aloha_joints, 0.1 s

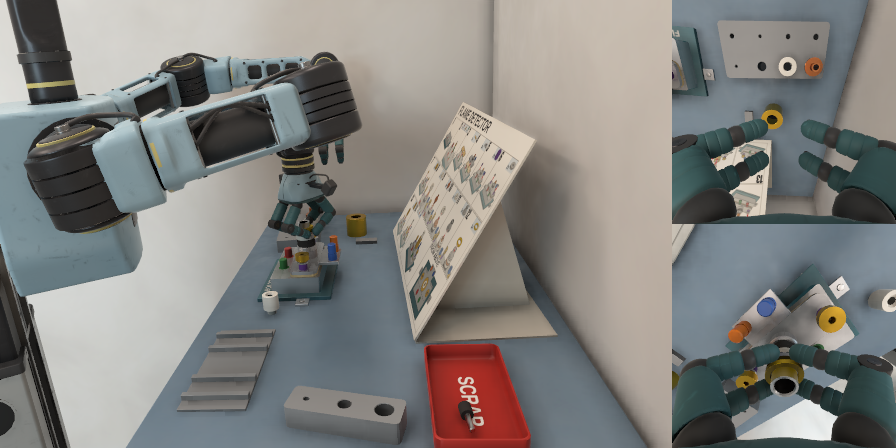R joints 101 8 -103 92 -79 78 62, 421 44 82, 1 0 -100, -94 -33 -1, 7, tips 19 -11 108, 19 12 108, -19 14 108, -19 -13 108. L joints 110 35 -111 64 -72 89 90, 590 264 165, 1 0 -100, 44 90 0, 27, tips 18 22 109, 19 -22 109, -19 -22 109, -19 22 109. Torso joints 672. Base. Camera 82 -861 423, 39 87 -31, 90 -43 -8
[1.919, 0.606, -1.935, 1.110, -1.252, 1.551, 1.563, 0.25, 0.018, 0.022, 0.109, 0.019, -0.022, 0.109, -0.019, -0.022, 0.109, -0.019, 0.022, 0.109, 1.768, 0.148, -1.794, 1.599, -1.386, 1.368, 1.076, 0.07, 0.019, -0.011, 0.108, 0.019, 0.012, 0.108, -0.019, 0.014, 0.108, -0.019, -0.013, 0.108, 0.672, 0.000, 0.000, 0.000]

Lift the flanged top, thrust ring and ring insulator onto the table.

[1.919, 0.606, -1.935, 1.111, -1.252, 1.551, 1.564, 0.25, 0.018, 0.022, 0.108, 0.019, -0.021, 0.109, -0.019, -0.022, 0.110, -0.019, 0.022, 0.110, 1.770, 0.146, -1.792, 1.597, -1.384, 1.370, 1.075, 0.00, 0.019, -0.003, 0.101, 0.019, -0.002, 0.097, -0.019, -0.002, 0.096, -0.019, 0.001, 0.096, 0.672, 0.000, 0.000, 0.000]
